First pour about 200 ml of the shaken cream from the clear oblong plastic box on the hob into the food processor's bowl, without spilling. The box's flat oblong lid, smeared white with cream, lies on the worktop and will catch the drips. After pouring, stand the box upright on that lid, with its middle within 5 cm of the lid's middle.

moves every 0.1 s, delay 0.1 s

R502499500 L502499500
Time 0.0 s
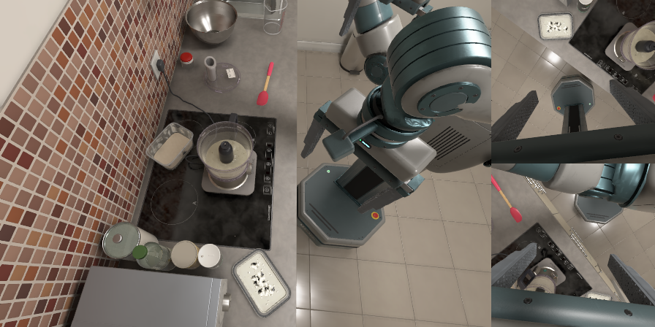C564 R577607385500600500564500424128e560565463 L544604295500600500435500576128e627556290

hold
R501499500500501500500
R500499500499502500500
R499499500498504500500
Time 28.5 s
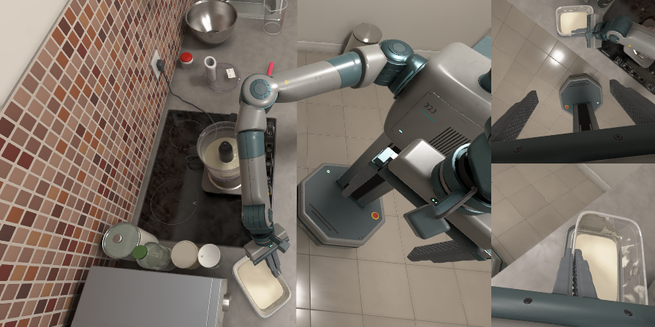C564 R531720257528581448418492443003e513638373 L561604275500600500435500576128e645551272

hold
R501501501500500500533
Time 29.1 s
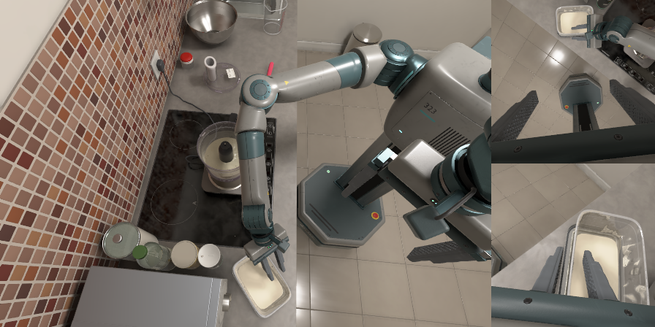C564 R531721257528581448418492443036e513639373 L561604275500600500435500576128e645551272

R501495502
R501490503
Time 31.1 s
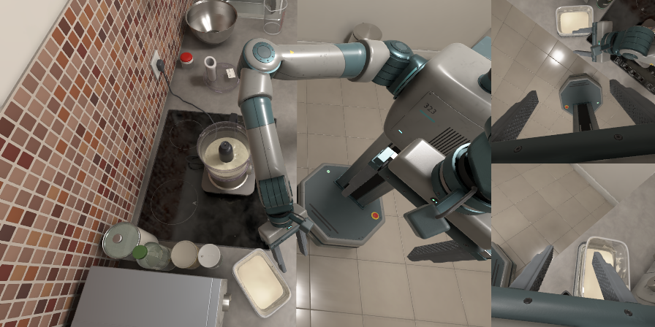C564 R540692265528581448418492443070e512618382 L561604275500600500435500576128e645552272

hold
hold
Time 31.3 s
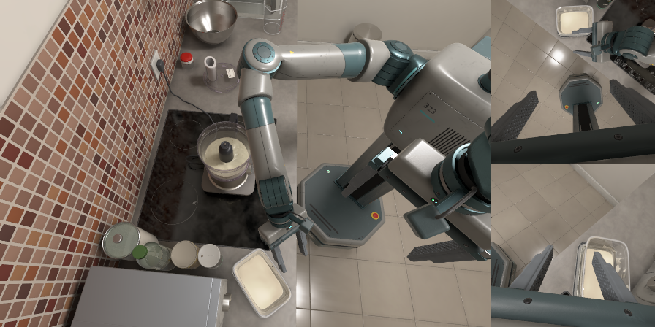C564 R540692265528581448418492443070e512618382 L561604275500600500435500576128e645552272

hold
hold
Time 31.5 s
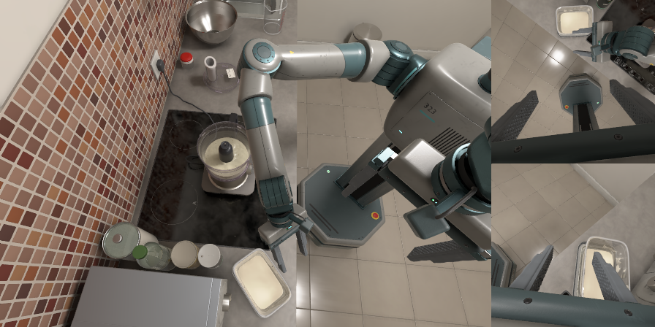C564 R540692265528581448418492443070e512618382 L561604275500600500435500576128e645552272

hold
hold
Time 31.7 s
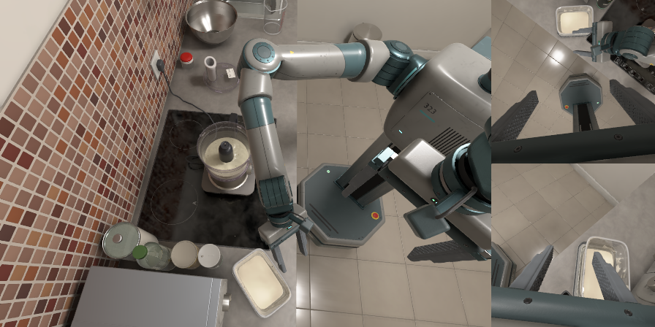C564 R540692265528581448418492443070e512618382 L561604275500600500435500576128e645552272

hold
hold
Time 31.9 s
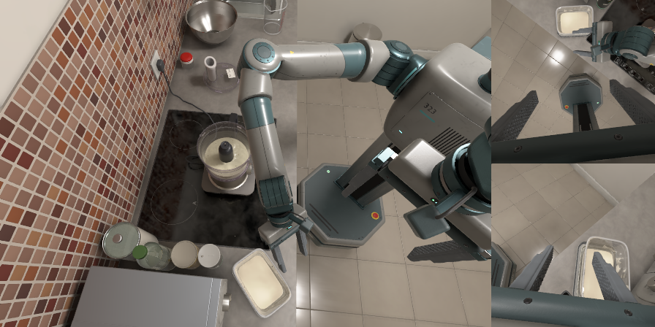C564 R540692265528581448418492443070e512618382 L561604275500600500435500576128e645552272

done
